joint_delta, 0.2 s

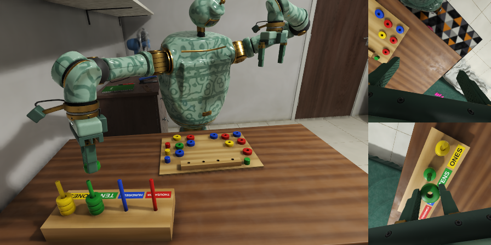R joints 111 66 -91 60 -137 117 36, 524 -601 194, 3 -12 -99, -99 -13 -2, 34. L joints 131 43 -84 118 -105 128 -147, 381 167 326, 0 0 -100, 0 100 0, 110. Torso joints 217. Camera 996 -588 477, -81 42 -42, 48 87 -5

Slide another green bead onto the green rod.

R490490502460508482481466 L500499500499500500500500
